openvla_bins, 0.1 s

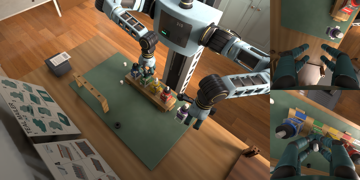R 61 -96 931, -1 57 82, 94 29 -20, 0, tips 19 -7 129, 19 7 129, -19 12 130, -19 -11 130. L 236 119 687, 0 56 83, 47 -73 49, 30, tips 18 23 131, 19 -23 131, -19 -24 132, -19 23 131. Base. Camera 1659, 1 -56 -83

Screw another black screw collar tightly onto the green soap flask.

128 128 128 128 128 128 0 128 125 130 128 133 130 128 133 131 128 123 132 128 128 128 128 128 128 70 128 128 128 128 128 128 128 128 128 128 128 128 128 128 128
